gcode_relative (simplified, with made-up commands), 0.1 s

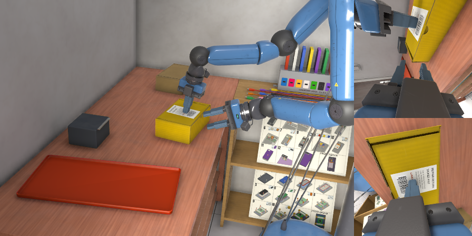R 564 107 87, 18 1 -98, 98 7 18, 0. L 441 175 99, 89 30 -34, -33 -11 -94, 40. Base. Camera -34 1418 725, 40 -81 -43, -89 -45 4

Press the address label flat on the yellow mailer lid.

T1 G91 G1 X-3.2 Y0.0 Z3.4 A0.0 B0.3 C0.0 S0.0
